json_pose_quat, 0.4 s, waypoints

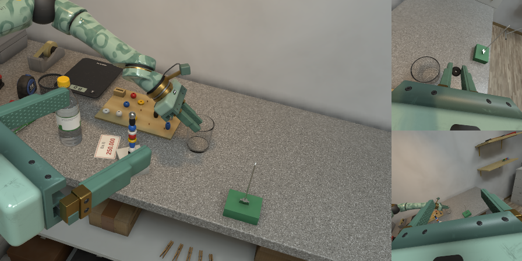R 373 -215 1447, 80 60 -7, 60 -80 -3, 110. L 631 244 1051, 69 -31 -65, -40 -92 1, 21. Base. Camera 375 -514 1699, 25 73 -64, 97 -23 11
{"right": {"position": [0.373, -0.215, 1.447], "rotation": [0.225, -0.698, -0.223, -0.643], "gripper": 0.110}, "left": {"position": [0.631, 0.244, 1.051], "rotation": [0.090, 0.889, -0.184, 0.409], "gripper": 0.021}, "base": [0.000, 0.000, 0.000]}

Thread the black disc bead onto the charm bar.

{"right": {"position": [0.373, -0.216, 1.447]}, "left": {"position": [0.658, 0.156, 1.079], "rotation": [0.066, 0.899, -0.132, 0.412], "gripper": 0.015}, "base": [0.000, 0.000, -0.001]}
